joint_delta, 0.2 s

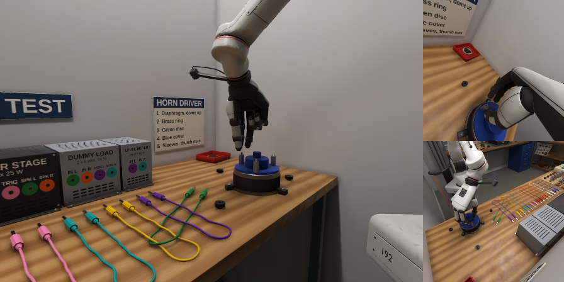R joints 44 12 112 -64 61 80, 358 -465 931, -4 0 -100, -38 -92 2, 32, tips 21 40 177, 33 93 178, 9 93 178, -14 57 94, -31 56 84. Torso joints 465. Base. Camera 422 260 1038, 4 -99 -14, -100 -4 0

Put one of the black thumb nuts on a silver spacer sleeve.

R475473507505526482500t500499500i500500500m500500500r500501499l500500500 B500500500
